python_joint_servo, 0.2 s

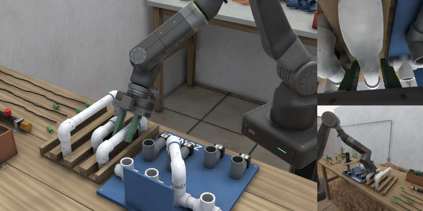R joints 22 41 84 47 34 -77, 618 -178 59, 57 21 -79, -34 94 0, 36. Torso joints 451. Camera 1078 638 729, -50 -69 -52, -81 59 -1
arm.servo_j([0.386, 0.721, 1.473, 0.816, 0.590, -1.347])
arm.gripper.move(0.036)
torso.move(0.451)

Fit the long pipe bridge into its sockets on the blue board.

arm.servo_j([0.386, 0.720, 1.472, 0.812, 0.593, -1.341])
arm.gripper.move(0.016)
